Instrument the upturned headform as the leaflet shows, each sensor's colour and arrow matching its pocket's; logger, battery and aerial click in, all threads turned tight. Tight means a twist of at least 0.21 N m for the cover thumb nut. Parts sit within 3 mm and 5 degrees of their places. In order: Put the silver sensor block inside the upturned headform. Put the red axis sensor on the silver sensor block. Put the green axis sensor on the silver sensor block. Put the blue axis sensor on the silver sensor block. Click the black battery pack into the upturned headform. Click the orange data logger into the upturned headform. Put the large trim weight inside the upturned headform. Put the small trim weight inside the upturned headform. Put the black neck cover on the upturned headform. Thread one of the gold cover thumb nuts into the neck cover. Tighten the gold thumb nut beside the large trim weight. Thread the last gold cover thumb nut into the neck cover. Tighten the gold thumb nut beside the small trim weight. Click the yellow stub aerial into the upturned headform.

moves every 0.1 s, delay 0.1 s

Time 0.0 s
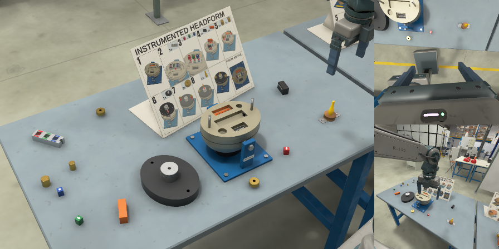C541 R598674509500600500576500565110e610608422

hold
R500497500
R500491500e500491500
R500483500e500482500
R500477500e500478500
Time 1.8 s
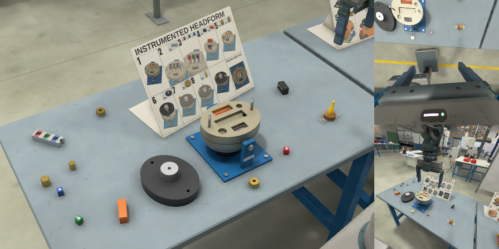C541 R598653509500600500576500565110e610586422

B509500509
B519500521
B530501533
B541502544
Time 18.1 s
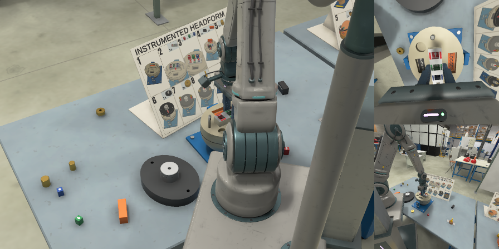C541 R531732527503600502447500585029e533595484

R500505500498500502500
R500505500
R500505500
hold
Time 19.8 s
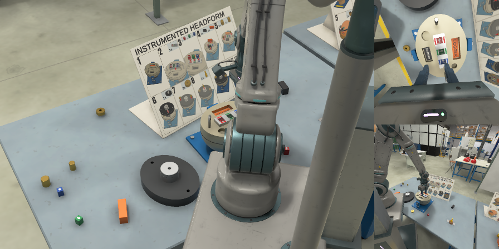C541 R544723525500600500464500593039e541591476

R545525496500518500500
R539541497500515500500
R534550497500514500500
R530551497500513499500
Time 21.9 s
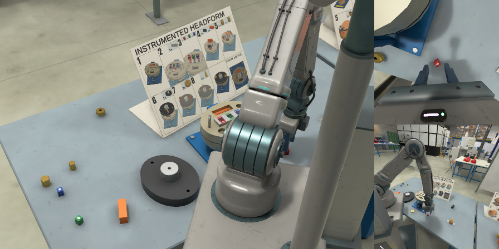C541 R576758523500600500558500581039e563614504

R499504501500553500500
R500505502500550500500
R500508502500539500500
R500510501500526500500
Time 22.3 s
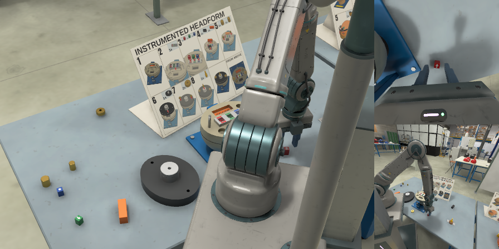C541 R575760523500600500598500519039e560616508

R500510500500513500500
R500507500
hold
R500501500500500500500
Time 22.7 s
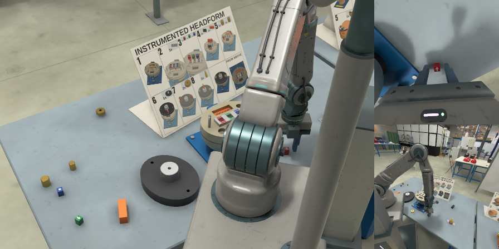C541 R575764523500600500600500502039e561619510

hold
hold
R500500500500500500460
hold
hold
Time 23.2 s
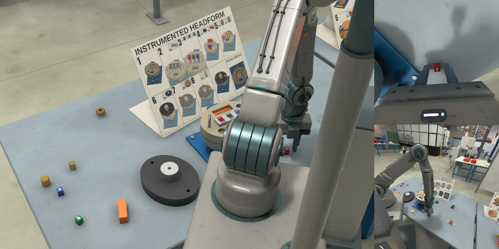C541 R575764523500600500600500501028e561619510

hold
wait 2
R500497499
R500492499500499500500
R497483500500496500500
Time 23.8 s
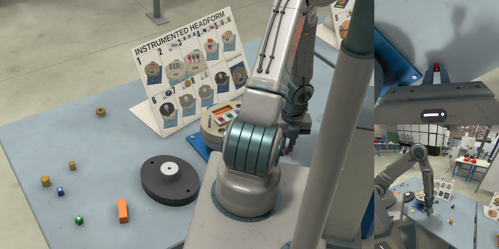C541 R575763523500600500600500501015e561619510

R492474500500492500500
R485463500500484500500
R479455499500476500500e460467472
R475450499500471500500
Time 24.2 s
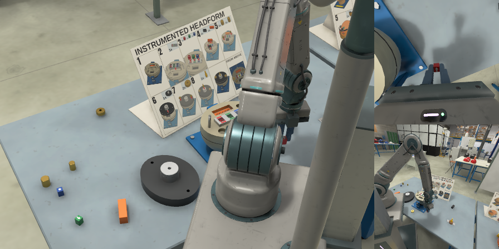C541 R571750523500600500598500520015e552610504

R471449499500467500500
R467456499499462500500
R464467499499458500500
R460480500499453500500
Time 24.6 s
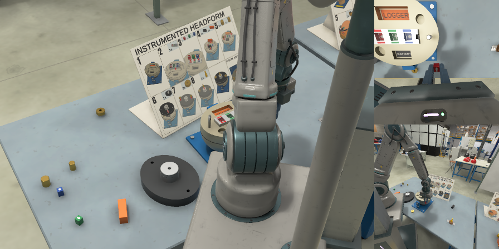C541 R556729523500600500569500572015e535594483

R458489500500450500500
R457493499500450500500
R457495499500450500500
R459498499500452500500
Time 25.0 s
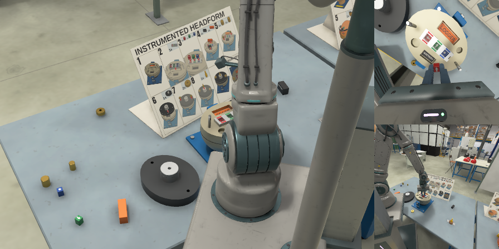C541 R540725522501600500511500599015e533592477

R463501500500456501500
R471503500499466501500
R480504500500477500500
R489503500500488500500
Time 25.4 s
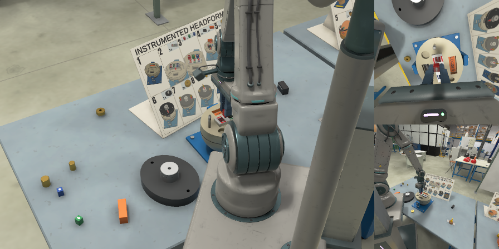C541 R526726522500600500454500589015e530592477

R496502500500495501500
R499501500
hold
hold
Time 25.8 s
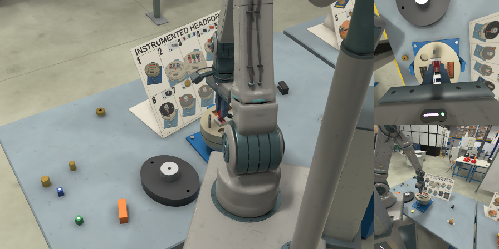C541 R524727522499600500447500585015e530592478

hold
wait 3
R500502500
R501504500
R500506500
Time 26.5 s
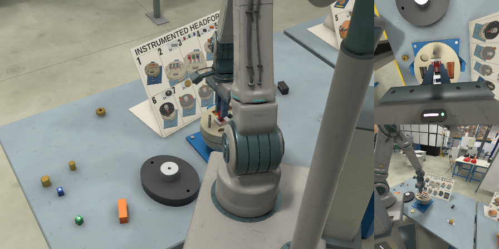C541 R524727522500600500447500585015e529592478

R500507500
R500508500
R500507500
R500507500500500499500
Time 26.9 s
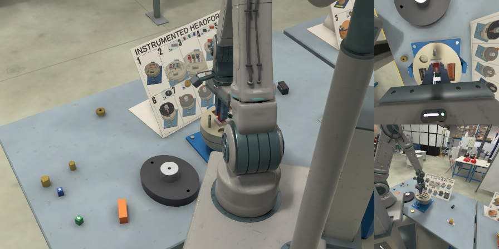C541 R524730522499600500447500585015e529593481

R500504500
hold
hold
R500500500500500500510
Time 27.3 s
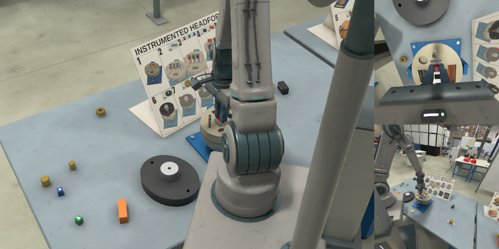C541 R524732522500600500447500585015e528594483

R500500500500500500505
hold
hold
hold
hold
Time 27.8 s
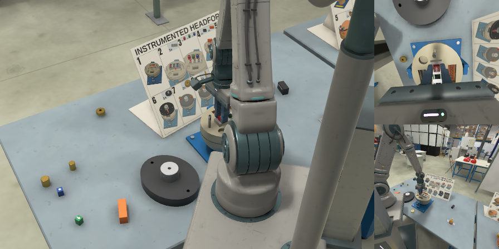C541 R524732522500600500447500585020e528594483

R500497500
R500492500
R499482499
R496472498
R486464496500499500500
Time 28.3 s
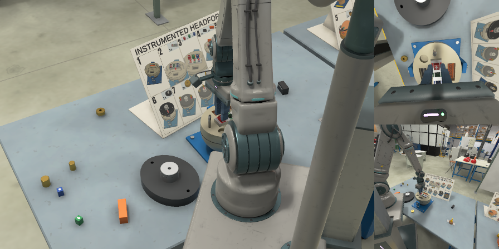C541 R523728522500600500447500585020e529592479

R474462492500498500520
R459473486500497500500
R448488482500496500500
R443504479499496500500
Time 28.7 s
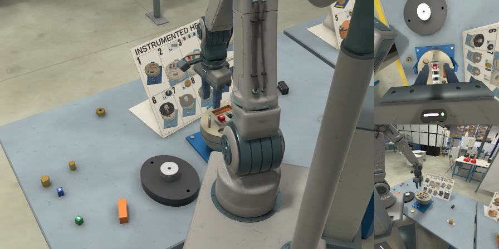C541 R513713519500600501445499584040e528587464

R443515477499496500500
R444522474500496501500
R445524472500496501500
R447525470500495501500
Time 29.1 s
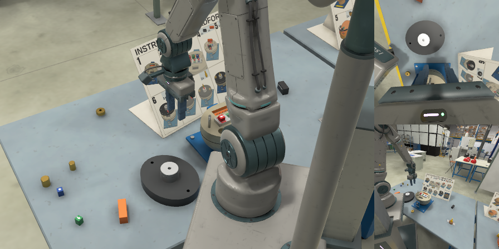C541 R489718509501600500440500580040e520589466

R448525469500495501500
R450524466500496500500
R451524464500496500500
R452524462500495501500
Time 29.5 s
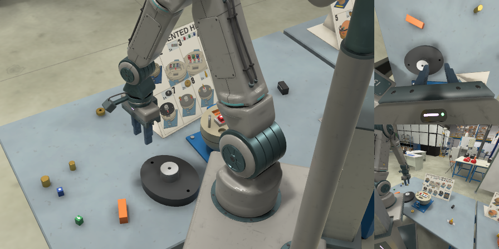C541 R464730493501600500434500575040e499596471

R453524461500495501500
R455524460500496500500
R457524458500496500500
R459524457500496501500
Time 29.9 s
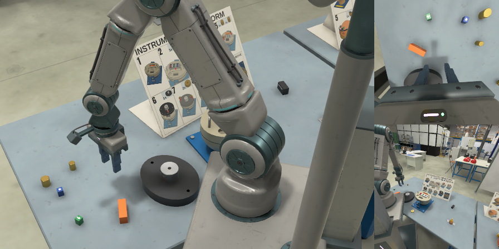C541 R446739478501600500430500571040e485603467

R462523457500496501500
R469523463500496501500
R477523472
R487521485
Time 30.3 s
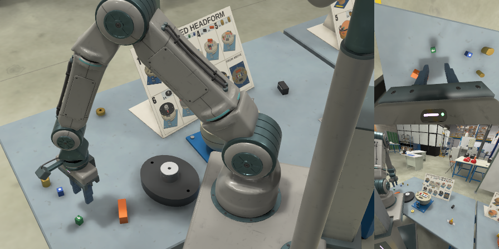C541 R430750460500600500426500567040e470612458

R495517495500499500500
R499510499
R500504500
hold
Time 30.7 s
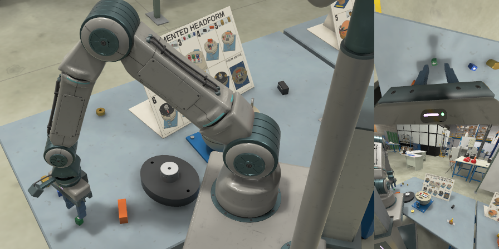C541 R427757456501600500425500566040e463618456

hold
hold
hold
hold
R501503499500496500500
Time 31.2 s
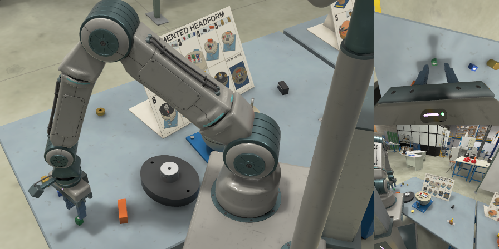C541 R427757456500600500425500566040e463618456

R501507497500492500500
R502512497499491500500
R501514497500492500500
R501512499500495500500
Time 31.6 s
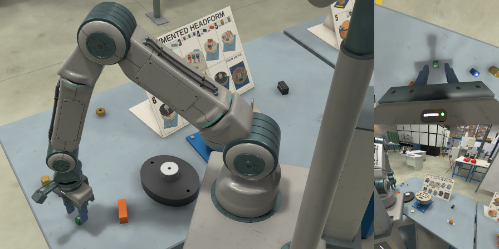C541 R427762455500600500418500557040e461622456

R500508499
R500504500
hold
hold
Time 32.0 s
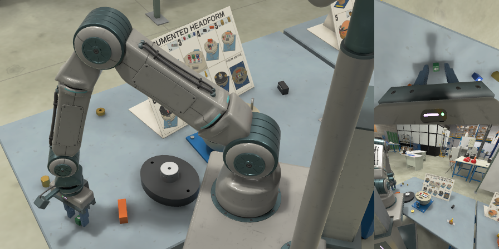C541 R427764454500600500417500555040e459623456

hold
R501500501500500500460
hold
R500500500
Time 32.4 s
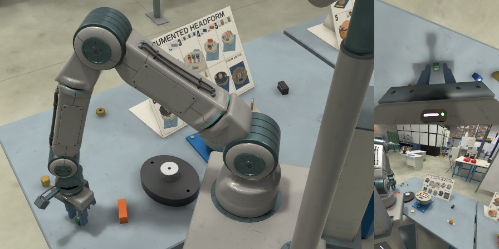C541 R427764454500600500417500555017e459623456

hold
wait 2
R500497500
R501493501
R505486506500505500500
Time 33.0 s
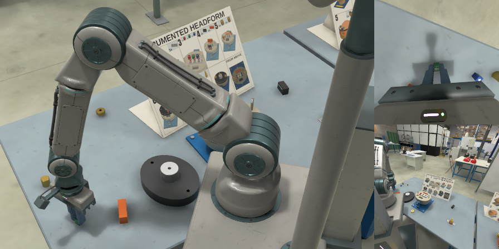C541 R427763454500600500417500555015e460622456

R510481512500513500500
R520478524500525500500
R529478535500535500500
R536477541500542500500
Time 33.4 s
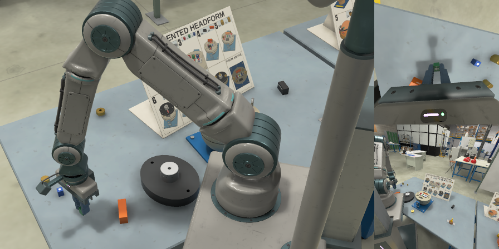C541 R432757460500600500429500571015e466616458

R540476542500546500500
R542476541500548500500e531477509
R543476541500548500500
R544476539500548500500
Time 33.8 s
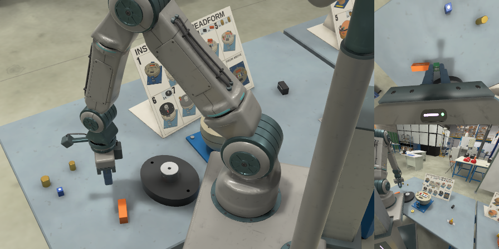C541 R448746478500600500489500599015e479606464

R546476538500548500500
R547477536500548500500
R547477534500548499500
R548476533500548499500
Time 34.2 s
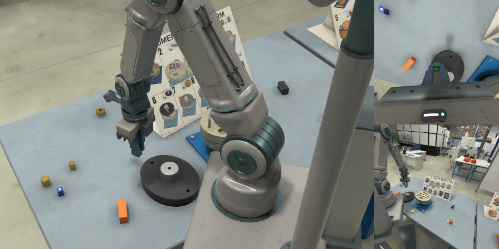C541 R468736495499600500558500582015e493598466

R550476532500548500500
R551476531500548500500
R552477529500547499500
R552478527500547499500
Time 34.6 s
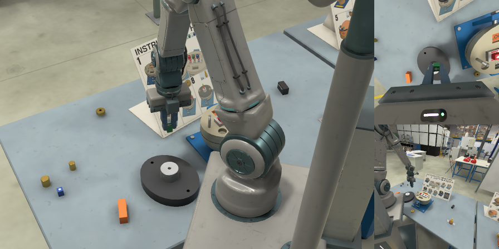C541 R489726508499600500597501523015e505592465

R554481526500548499500
R555490525500548499500
R553502522500546499500
R546512519500539499500
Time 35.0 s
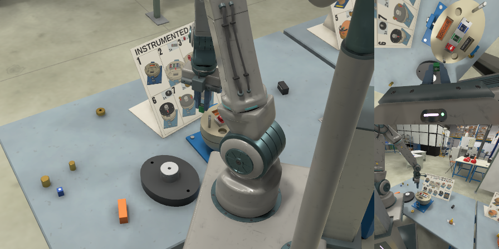C541 R513718519499600500588500453015e512590465

R539518515501531499500
R526518509501521499500
R514514504500512500500
R505508502
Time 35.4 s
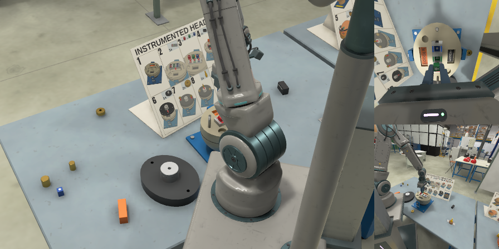C541 R529725526500600500556500417015e510595477

R502503501
R500501500
hold
hold
